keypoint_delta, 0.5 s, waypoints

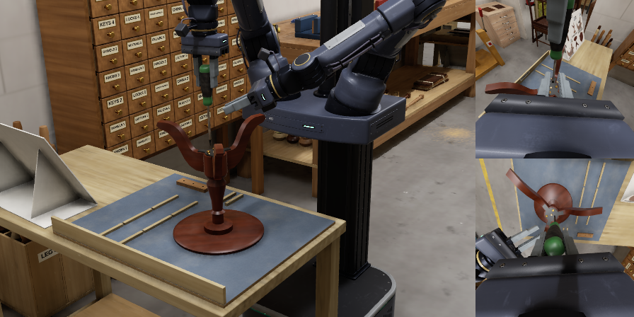R -91 414 1567, 0 100 -1, -88 1 48, 31. L -36 481 1557, -88 44 16, 18 0 98, 16. Base. Camera 848, -1 37 93, 100 3 0

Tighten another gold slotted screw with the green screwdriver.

R495499486475501540529501468 L496501489501500502501501502 B500500500
